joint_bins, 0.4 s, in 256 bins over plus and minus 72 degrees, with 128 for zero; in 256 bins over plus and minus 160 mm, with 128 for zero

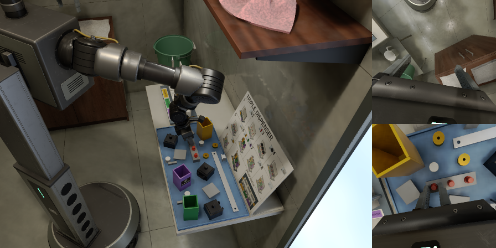R joints 64 68 -121 111 -36 -44 -9, 329 -491 887, 19 -22 -96, -76 -65 0, 22. L joints 125 36 -126 98 -73 26 147, 540 329 1261, 0 0 -100, 0 100 0, 110. Torso joints 934. Camera -493 -888 1941, 62 32 -72, 47 -88 1

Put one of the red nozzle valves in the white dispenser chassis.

128 128 128 128 128 128 128 0 128 128 128 128 128 128 128 255 128
